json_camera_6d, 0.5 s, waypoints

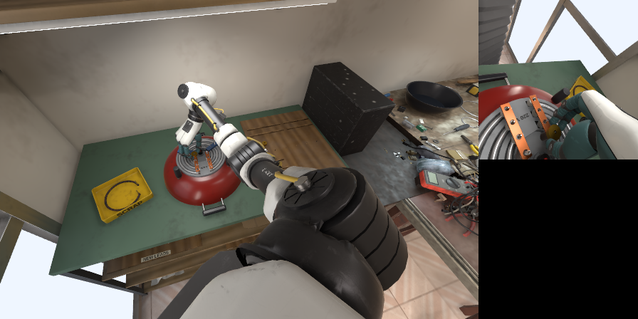R -178 -26 779, 1 63 78, -65 59 -47, 20, tips 15 28 125, 24 63 126, 6 63 125, -10 40 66, -22 39 60. Base. Head -51 51. Camera 732, 0 -63 -78
{"arm": {"position": [-0.178, -0.026, 0.779], "rotation": [0.759, 0.502, -0.413, -0.651, 0.593, -0.475], "gripper": 0.020, "thumb": [0.015, 0.028, 0.125], "index": [0.024, 0.063, 0.126], "middle": [0.006, 0.063, 0.125], "ring": [-0.010, 0.040, 0.066], "little": [-0.022, 0.039, 0.060]}, "base": [0.000, 0.000, 0.000], "head": [-0.890, 0.888]}

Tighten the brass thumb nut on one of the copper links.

{"arm": {"position": [-0.178, -0.026, 0.780], "rotation": [0.179, 0.764, -0.620, -0.984, 0.146, -0.105], "gripper": 0.002, "thumb": [0.016, 0.043, 0.120], "index": [0.023, 0.056, 0.123], "middle": [0.006, 0.056, 0.123], "ring": [-0.010, 0.040, 0.061], "little": [-0.020, 0.039, 0.055]}, "base": [0.000, 0.000, 0.000], "head": [-0.890, 0.888]}
